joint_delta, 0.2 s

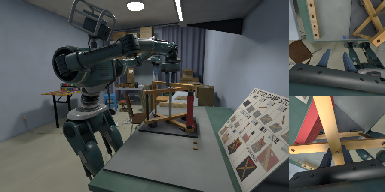R joints 105 -9 -96 56 107 -92 -75, 488 101 279, 0 -1 -100, -65 -76 1, 32. L joints 125 79 -100 118 -72 109 27, 340 360 337, 0 0 -100, -24 -97 0, 41. Torso joints 425. Base. Camera 607 -764 375, -31 93 -19, 95 31 -3

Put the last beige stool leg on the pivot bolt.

R490500492501496509499468 L499498499496499499498500 B500500500
